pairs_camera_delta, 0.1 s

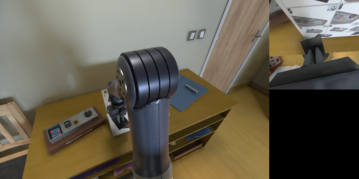R -78 166 700, 0 77 64, 81 -38 45, 13. Base. Camera 734, 0 -77 -64

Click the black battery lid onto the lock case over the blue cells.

position x=-49 y=+12 z=-13 rotation rx=-0.1 ry=-0.2 rz=+0.3 grip=-13 | base forward=+0 left=+0 turn_left=+0.0
